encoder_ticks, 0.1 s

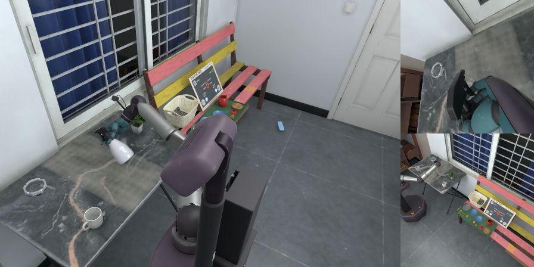R joints 58 88 115 50 -57 95 43, 617 -173 914, -24 90 -36, 79 -3 -61, 27, tips 13 24 125, 21 75 126, 4 56 125, -12 65 122, -28 67 109. Torso joints 503. Base. Camera -186 523 1771, 33 -71 -62, -88 -47 7
2713,3052,3355,2612,1399,3128,2540,27,13,24,125,21,75,126,4,56,125,-12,65,122,-28,67,109,503,0,0,2048

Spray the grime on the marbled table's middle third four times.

2707,3048,3351,2604,1398,3127,2540,12,16,29,124,20,71,125,4,56,125,-12,63,121,-28,66,109,503,0,0,2048
